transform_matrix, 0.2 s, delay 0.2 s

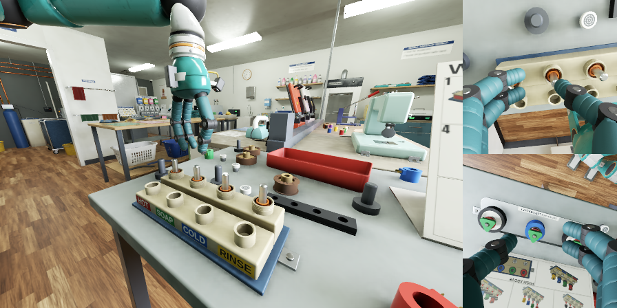R 361 -291 242, 1 0 -100, -52 86 0, 49, tips 0 -34 146, 12 33 147, -12 33 147. L 325 338 120, 0 -1 -100, 4 -100 1, 31, tips 0 25 146, 12 -24 147, -12 -24 146. Base. Camera 172 68 186, 66 70 -28, 73 -68 0
right matrix: -0.856 -0.518 0.010 0.361 -0.518 0.856 0.002 -0.291 -0.009 -0.003 -1.000 0.242; gripper: 0.049; thumb: 0.000 -0.034 0.146; index: 0.012 0.033 0.147; middle: -0.012 0.033 0.147
left matrix: 0.999 0.037 0.003 0.325 0.037 -0.999 -0.013 0.338 0.003 0.013 -1.000 0.120; gripper: 0.031; thumb: 0.000 0.025 0.146; index: 0.012 -0.024 0.147; middle: -0.012 -0.024 0.146
base: 0.000 0.000 0.000

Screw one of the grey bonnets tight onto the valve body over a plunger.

right matrix: -0.856 -0.518 0.009 0.361 -0.518 0.856 0.001 -0.292 -0.009 -0.004 -1.000 0.242; gripper: 0.050; thumb: 0.000 -0.035 0.146
left matrix: 0.819 0.574 0.003 0.314 0.574 -0.819 -0.003 0.451 0.001 0.004 -1.000 0.119; gripper: 0.032
